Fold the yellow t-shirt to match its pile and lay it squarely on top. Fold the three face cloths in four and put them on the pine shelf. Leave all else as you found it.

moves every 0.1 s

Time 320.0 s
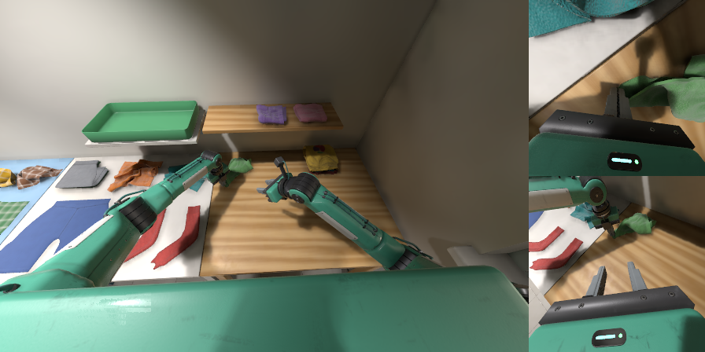C552 R497642348445567550567500574040e600638274 L442697388506600507567491574002e403616302 E497552

hold
hold
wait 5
L500501497499500500510
L499499496499500500515
L498498496
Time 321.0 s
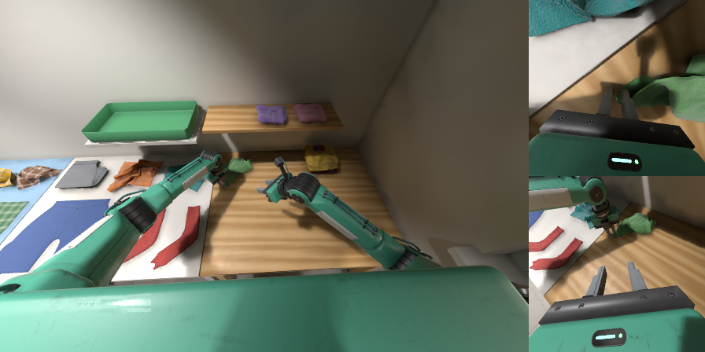C553 R497642348445567550567500574040e600638274 L442697388506600506567491574017e403616302 E497552

L497497496500499500509
L497496496
L498495496
hold
hold
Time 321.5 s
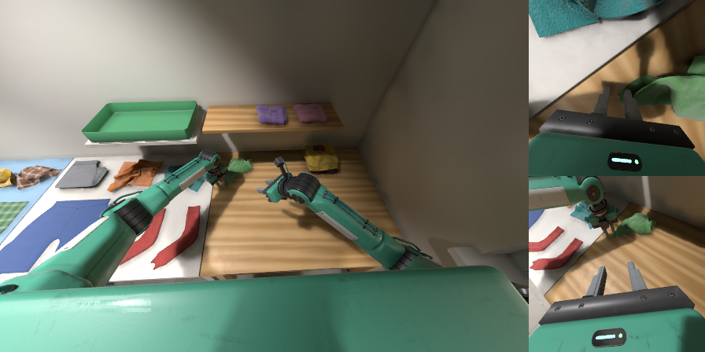C553 R497642348445567550567500574040e600638274 L441695386506600506566492574026e400616301 E497552

hold
L500498499500503500500
L500498499500507500500
L501497499501511500500
L502498499501514500497
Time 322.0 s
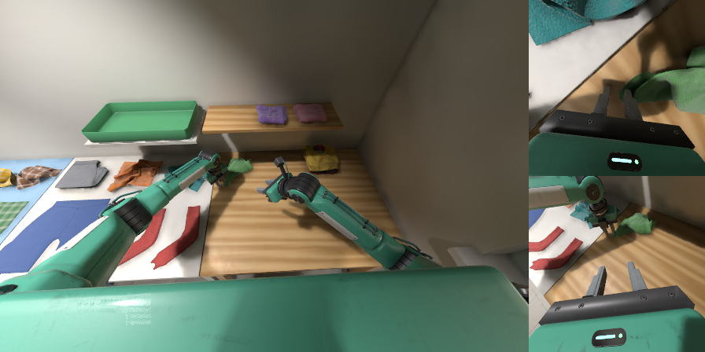C553 R497642348445567550567500574040e600638274 L441695386507600506575491566025e400616301 E497552

L502498499500515500500
L502498500500515500500
L502499500500514501500
L503500499500514501500
L503501499501514500500
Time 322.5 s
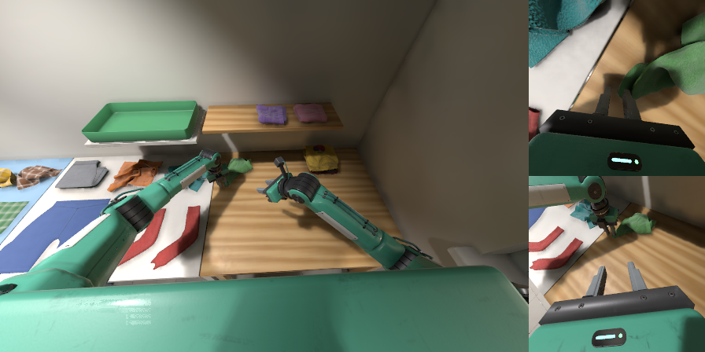C553 R497642348445567550567500574040e600638274 L443695387507600504590492543023e401615302 E497552

L503501500501512500497
L502501499500509500500
L502500499500507500500
L501500499
hold
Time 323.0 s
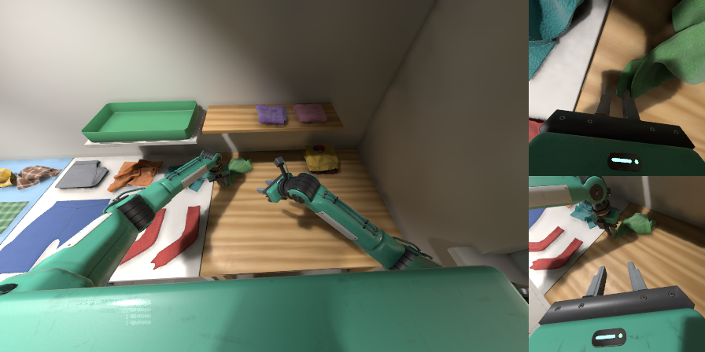C553 R497642348445567550567500574040e600638274 L444696387508600503595491531020e402614303 E497552

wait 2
L500499499
L500501499
L500502499
L500502499
L500502499
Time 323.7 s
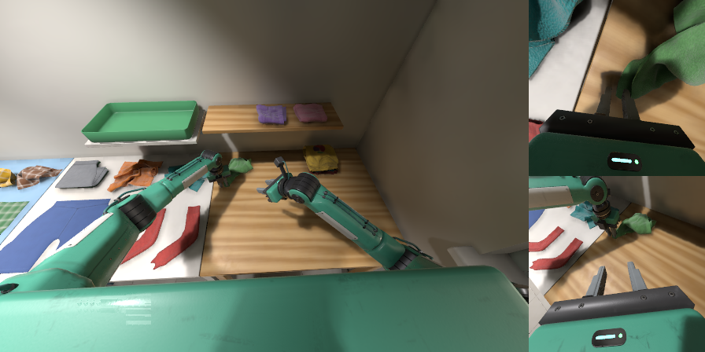C553 R497642348445567550567500574040e600638274 L444697387508600503595491531020e403615303 E497552

L500502499
hold
hold
L501502499500500500496
hold
L501502499500500501495
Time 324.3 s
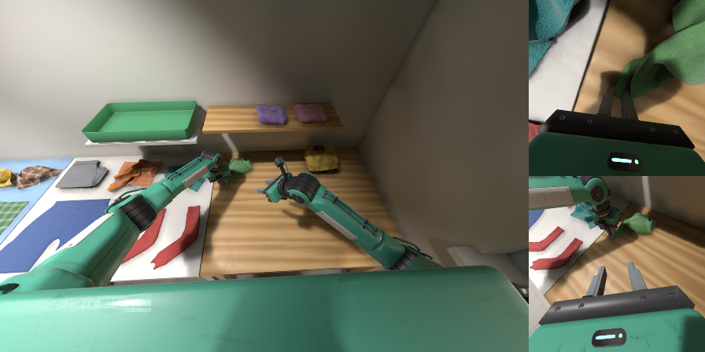C552 R497642348445567550567500574040e600638274 L444697387508600504595491531016e403615303 E497552

L501502499
L501502499500500500497
L502502499
L502502499500500500497
hold
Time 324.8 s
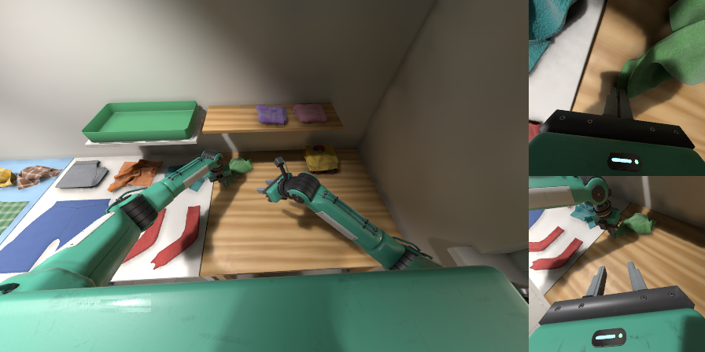C552 R497642348445567550567500574040e600638274 L445697388508600504595491531004e404615304 E497552

L501502498500500501497
L501502499
L501502499499500500500
hold
hold
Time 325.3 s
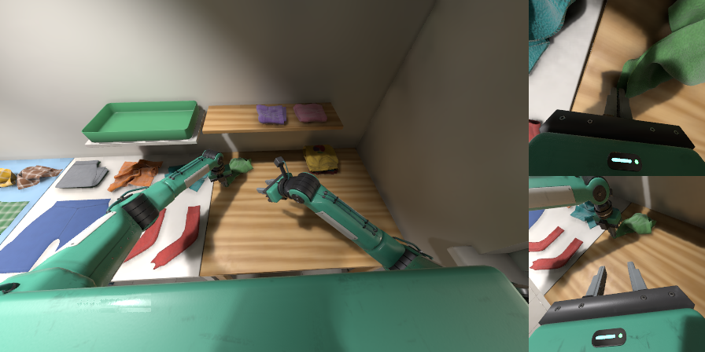C552 R497642348445567550567500574040e600638274 L445697388508600503595492531002e405615304 E497552

hold
hold
L501502498
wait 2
L501495496501500500500
L502486493502500501500
L501475490502501501500
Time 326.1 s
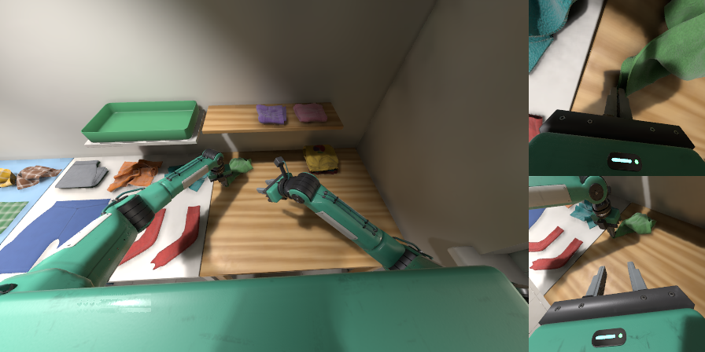C553 R497642348445567550567500574040e600638274 L446693386507600505595492530002e402615302 E497552

R500499498 L502467488502502500500
L502464486502502499500
L503464485501502499500
L503465486500503499500
L504465487500503499500e485489500
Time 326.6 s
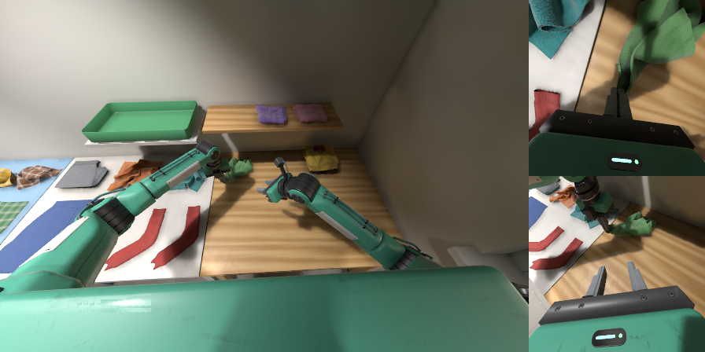C553 R497642348445567550567500574040e600638274 L447674379508599507596490526002e390612299 E497552

L504464488500503499500
L505464488500504499500
L506464489499504499500
L505464489499503499500
L506463490499503499500
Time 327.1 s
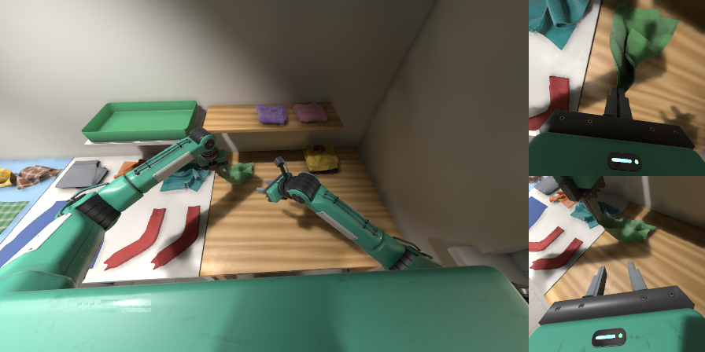C553 R497642348445567550567500574040e600638274 L449655373510599506597488520002e384606299 E497552

L506464490499503499500
L505463492499503499500
L506463492499504499500
L506464493499504499500
L506463494499503499500e499484509
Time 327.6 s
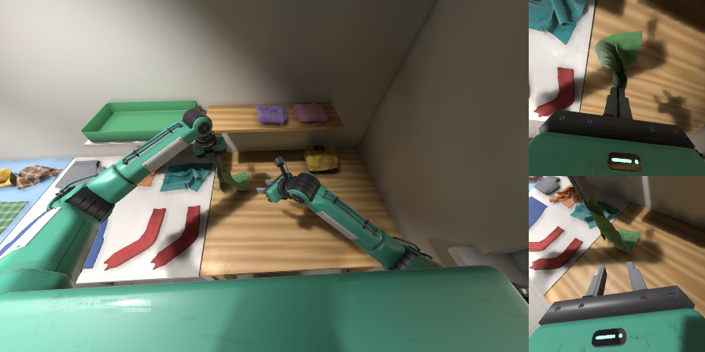C553 R497642348445567550567500574040e600638274 L452636370512599504598487515002e382600301 E497552

L506463494499503500500
L506463494500503500500
L507463494500503499500
L507463495499503499500
L507462496499503500500e501473513
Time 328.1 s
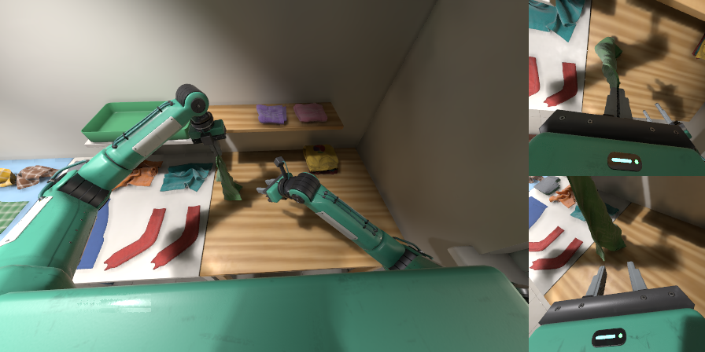C553 R497642348445567550567500574040e600638274 L456616368513599502599486510002e382592306 E497552

L506463496500503500500e495463512
L505465497500503499500e495463510
L505470497499503499500e499469509
L504476498e500474507
L504483498500502500500e501483505
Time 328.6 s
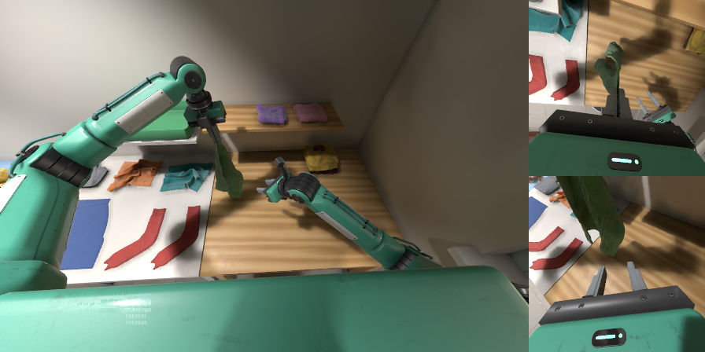C553 R497642348445567550567500574040e600638274 L458600367514599501599486506002e380574311 E497552

L502490498
hold
hold
hold
hold
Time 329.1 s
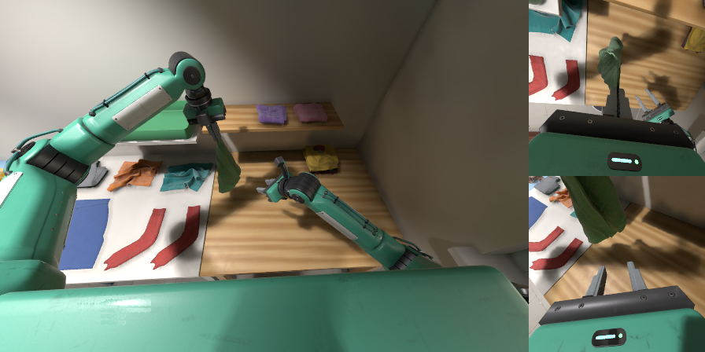C553 R497642348445567550567500574040e600638274 L458599366514599501599486505002e380572311 E497552

B493501500
B479503500
B464505500
B453507501
B449507501
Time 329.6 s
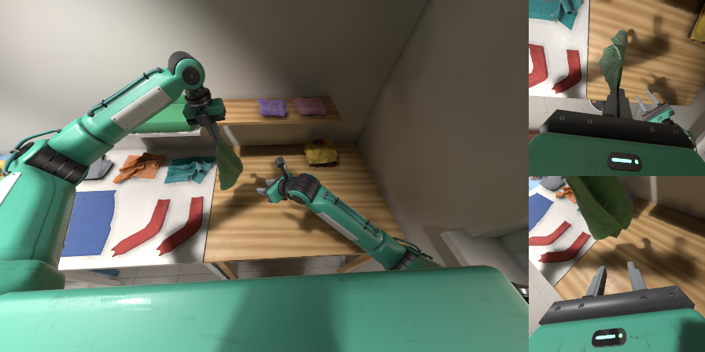C553 R497641346445567550567500574040e601638276 L458599365514599501599486505002e380572314 E497552

B453506501
B465505500
B482503500
hold
hold
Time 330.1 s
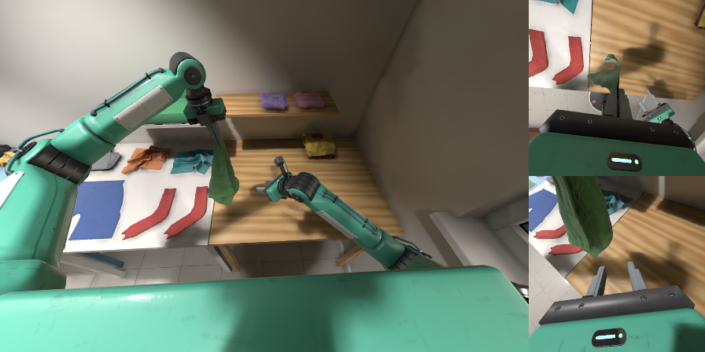C552 R497642349445567550567500574040e600638275 L458599368514599501599486505002e381572312 E497552

hold
hold
L500495493
hold
hold
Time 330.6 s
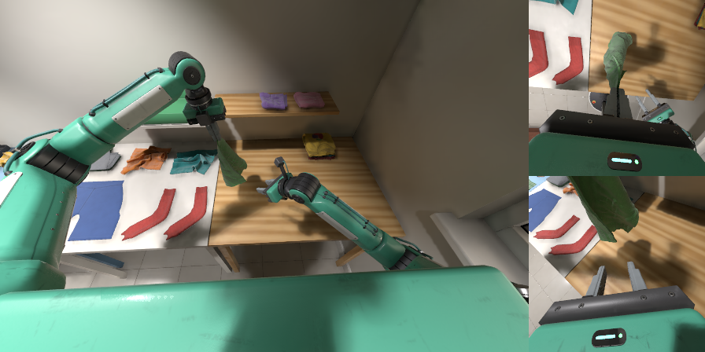C552 R497642348445567550567500574040e600638274 L458599367514599501599486505002e380572312 E497552

hold
hold
hold
hold
hold
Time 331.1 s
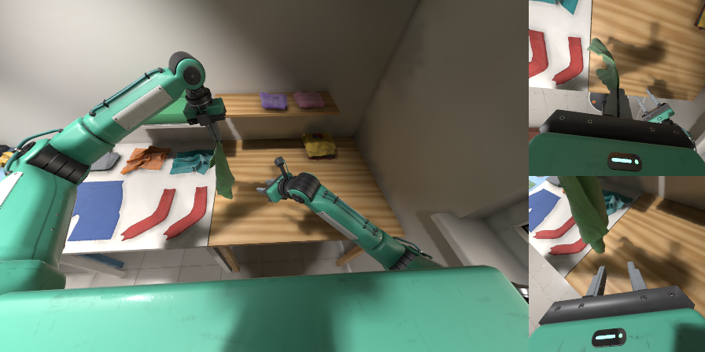C553 R497642348445567550567500574040e600638274 L458599367514599501599486505002e380572312 E497552

hold
hold
hold
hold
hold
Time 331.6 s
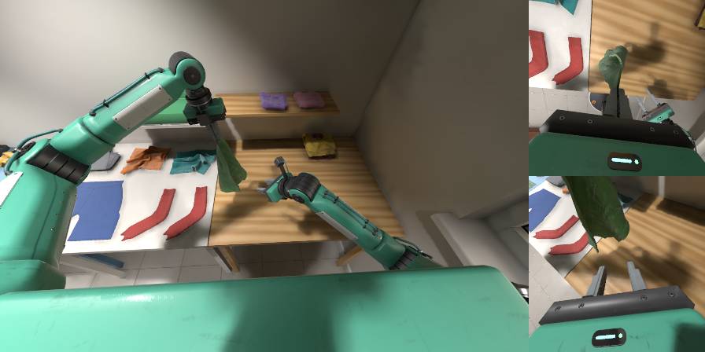C553 R497642348445567550567500574040e600638274 L458599367514599501599486505002e380572311 E497552

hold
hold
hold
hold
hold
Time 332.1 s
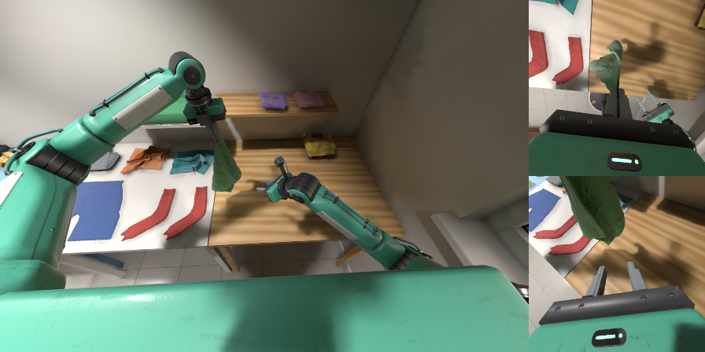C553 R497642348445567550567500574040e600638274 L458599367514599501599486505002e380572311 E497552

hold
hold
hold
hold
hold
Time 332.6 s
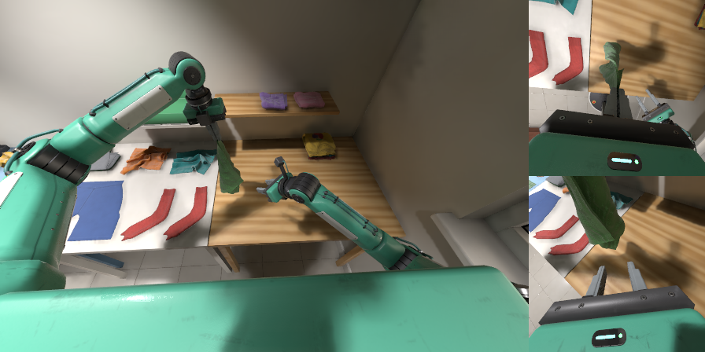C553 R497642348445567550567500574040e600638274 L458599367514599501599486505002e380572311 E497552

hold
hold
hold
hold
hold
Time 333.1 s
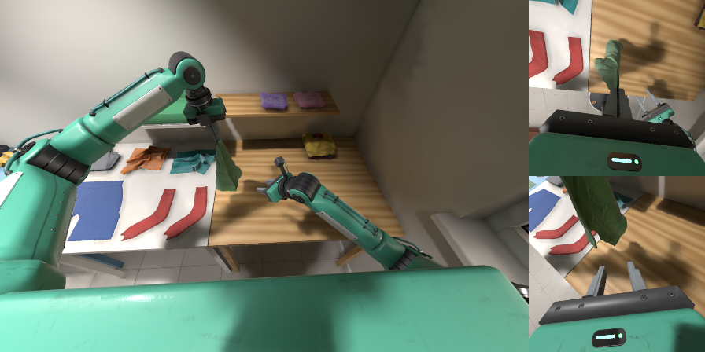C553 R497642348445567550567500574040e600638274 L458599367514599501599486505002e380572311 E497552

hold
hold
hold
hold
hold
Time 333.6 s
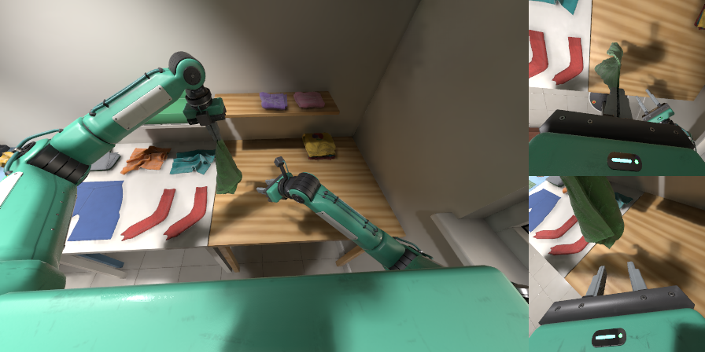C553 R497642348445567550567500574040e600638274 L458599367514599501599486505002e380572311 E497552

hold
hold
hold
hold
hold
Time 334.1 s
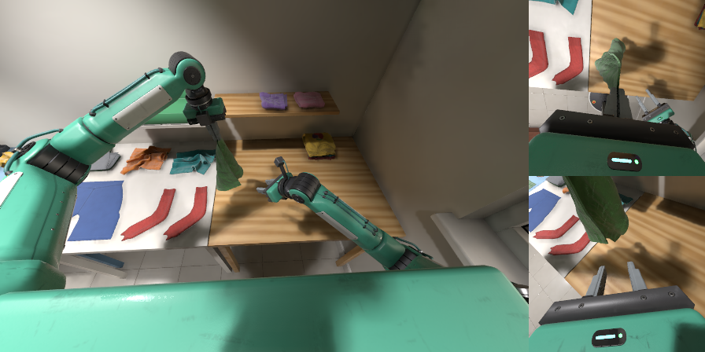C553 R497642348445567550567500574040e600638274 L458599367514599501599486505002e380572311 E497552

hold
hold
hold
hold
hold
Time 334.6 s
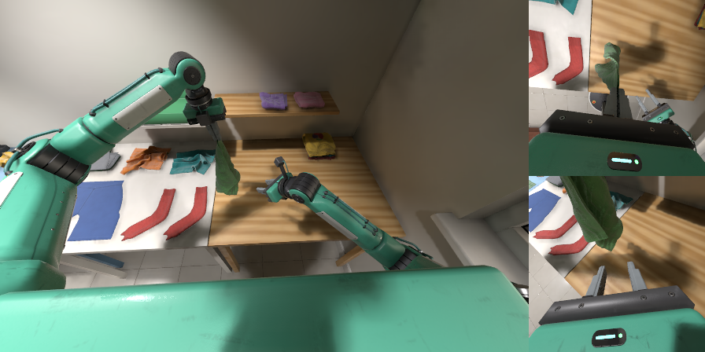C553 R497642348445567550567500574040e600638274 L458599367514599501599486505002e380572311 E497552

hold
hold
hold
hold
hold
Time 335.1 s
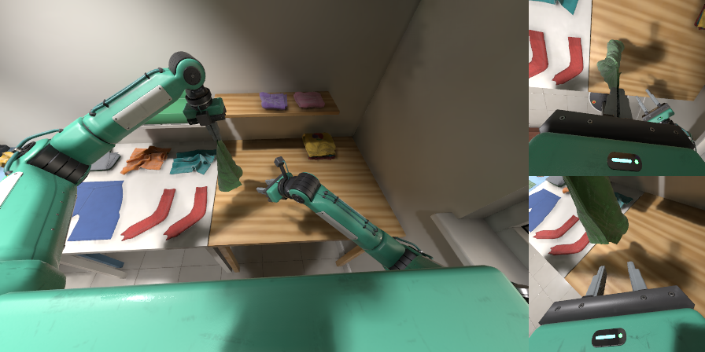C553 R497642348445567550567500574040e600638274 L458599367514599501599486505002e380572311 E497552

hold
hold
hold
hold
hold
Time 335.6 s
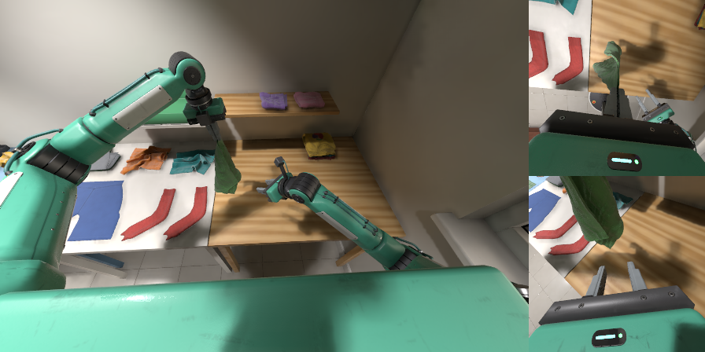C553 R497642348445567550567500574040e600638274 L458599367514599501599486505002e380572311 E497552

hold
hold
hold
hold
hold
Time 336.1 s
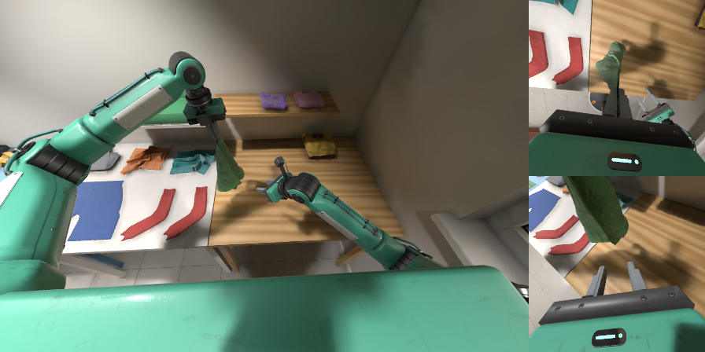C553 R497642348445567550567500574040e600638274 L458599367514599501599486505002e380572311 E497552

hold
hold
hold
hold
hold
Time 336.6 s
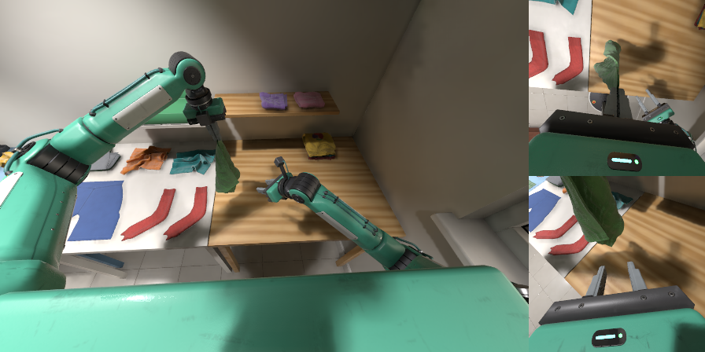C553 R497642348445567550567500574040e600638274 L458599367514599501599486505002e380572311 E497552

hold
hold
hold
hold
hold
